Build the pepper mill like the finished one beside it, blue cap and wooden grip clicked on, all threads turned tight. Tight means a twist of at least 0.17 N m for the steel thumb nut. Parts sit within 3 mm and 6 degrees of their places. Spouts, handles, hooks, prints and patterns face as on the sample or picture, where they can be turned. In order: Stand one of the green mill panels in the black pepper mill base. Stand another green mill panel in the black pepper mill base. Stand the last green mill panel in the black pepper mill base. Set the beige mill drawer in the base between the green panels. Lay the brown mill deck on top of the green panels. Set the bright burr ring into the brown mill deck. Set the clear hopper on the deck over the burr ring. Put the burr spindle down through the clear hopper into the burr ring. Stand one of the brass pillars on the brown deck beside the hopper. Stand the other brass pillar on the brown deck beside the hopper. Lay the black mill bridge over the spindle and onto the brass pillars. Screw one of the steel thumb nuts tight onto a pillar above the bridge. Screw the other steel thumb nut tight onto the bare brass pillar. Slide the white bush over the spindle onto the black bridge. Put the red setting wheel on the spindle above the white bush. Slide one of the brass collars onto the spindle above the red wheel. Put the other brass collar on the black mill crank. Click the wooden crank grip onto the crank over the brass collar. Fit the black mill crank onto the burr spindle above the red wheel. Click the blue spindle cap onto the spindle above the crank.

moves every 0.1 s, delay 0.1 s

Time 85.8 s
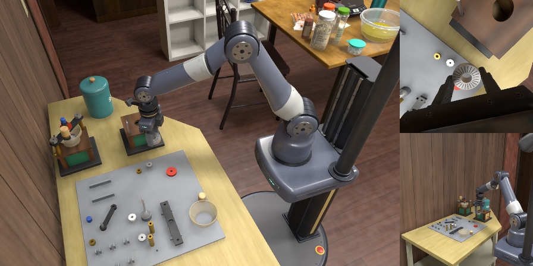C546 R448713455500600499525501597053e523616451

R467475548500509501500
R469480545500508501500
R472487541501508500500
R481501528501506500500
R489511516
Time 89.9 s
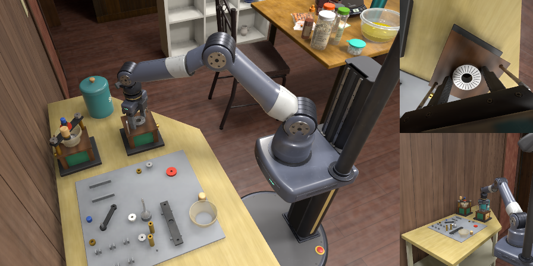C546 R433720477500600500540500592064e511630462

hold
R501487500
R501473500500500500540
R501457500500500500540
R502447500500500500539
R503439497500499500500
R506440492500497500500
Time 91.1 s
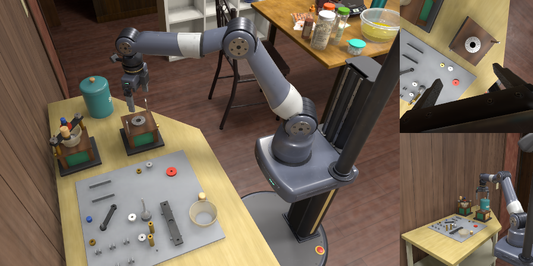C546 R444684460500600500521500598108e529612452

R533522451499482500500
R533522451499483499500
R533522451500483499500
R533521452500482500500
R533521452499482500500
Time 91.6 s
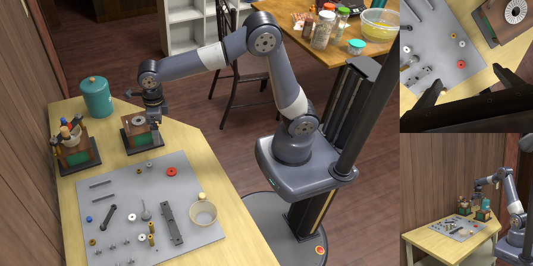C546 R462697434500600500488500599108e540605442

R533521452499483500500
R533522451500483500500
R533522451500483500500
R534522451499482500500
R534522452499482499500
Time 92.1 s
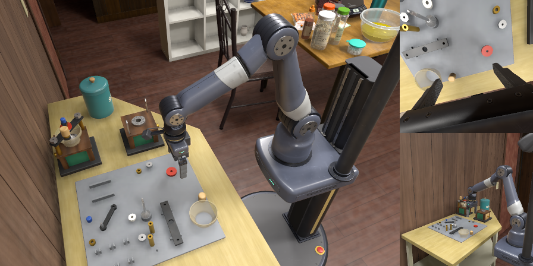C546 R480709407500600500456499590108e546604433

R533522452500483499500
R531522454500484500500
R527521460499486500500
R520519471499489500500
R512516483499493500500
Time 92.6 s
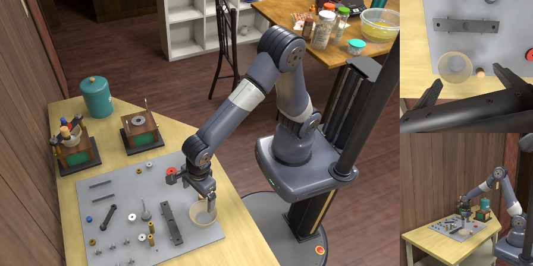C546 R496721383500600501432500573108e546606421

R506509493
R502502499
hold
hold
hold
hold
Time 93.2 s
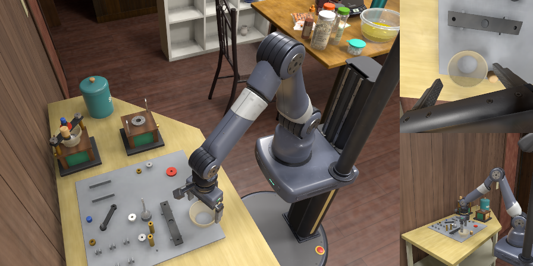C546 R499724380500600500429500570108e546607419

R499500502
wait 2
R500499501
hold
R500501501
R501507502
R501513502
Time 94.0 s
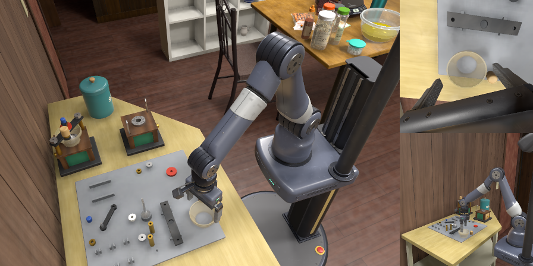C546 R498725381500600500429500570108e545608419

R501516502
R500515502
R501512502
R501508501500500500500
R501504500
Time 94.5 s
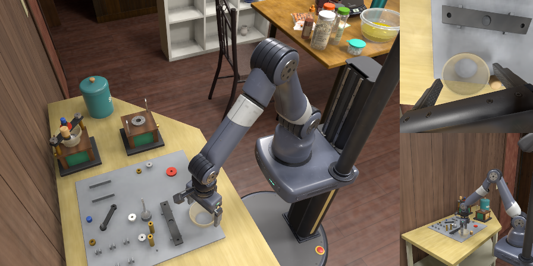C546 R498733381500600500429500570108e541611416

hold
hold
R500499501500500500497
hold
R500499501500500500497
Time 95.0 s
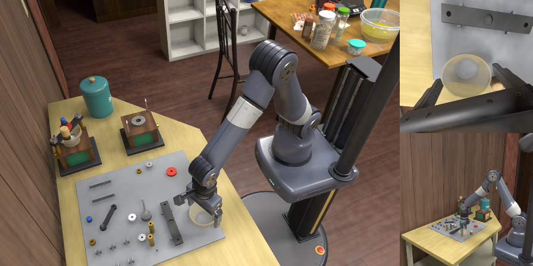C546 R498733381500600500429500570105e541611416

hold
R501500501500500500497
hold
R500500501500500500497
R500499501
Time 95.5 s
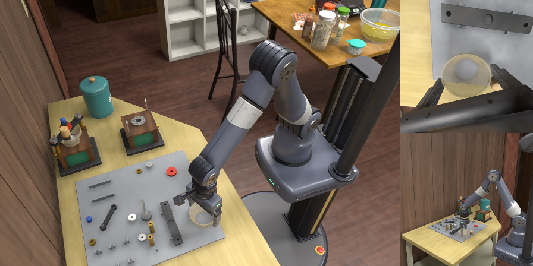C546 R498733381500600500429500570096e541611416

R500499501500500500497
hold
R501499501500500500497
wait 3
R500489501
R499477502
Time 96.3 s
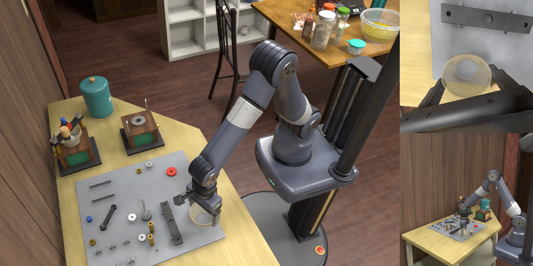C546 R498733381500600501429500570092e542610416

R496464507499501500500
R492456513500502500500
R486453524500505500500
R480456533500507500500
R474464540500508500500
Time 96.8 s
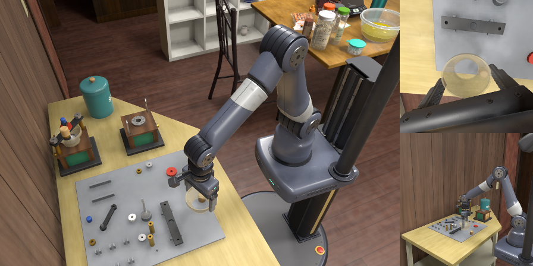C546 R494712388500600500432500574092e550603428

R471471545500509500500
R468478548500509500500
R467481550501510500500
R468484549501510500500
R468485549501510501500
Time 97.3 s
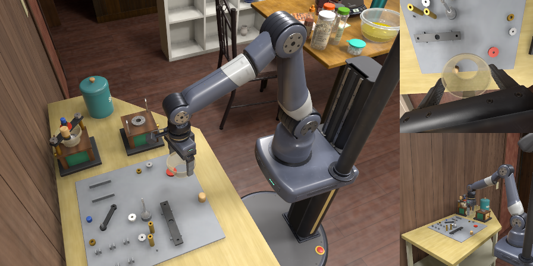C546 R477699413501600500446501584092e547602438

R468485550500510501500
R468485550500510500500
R467485550501510500500
R467485549501510500500
R468484549500510500500
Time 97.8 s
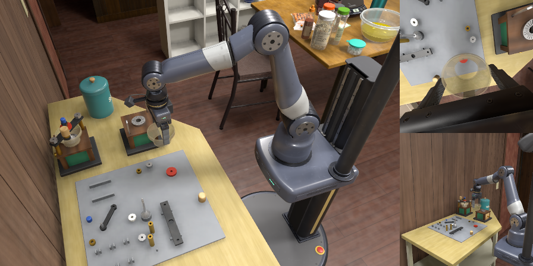C546 R459690439501600500463500593092e537606446

R468484550500510500500
R468487550501510501500
R467492550501510501500
R469503548500510500500
R472516544500509500500
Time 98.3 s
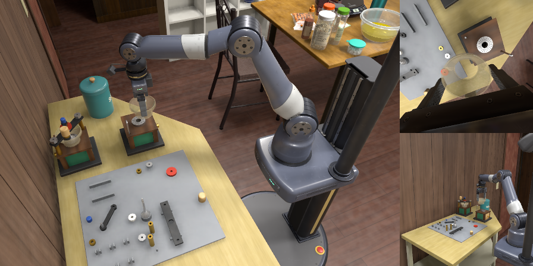C546 R441684465500600500481500598092e522618457

R480531532501506501500
R490540515501503501500
R498536505
R500526501
R501513499
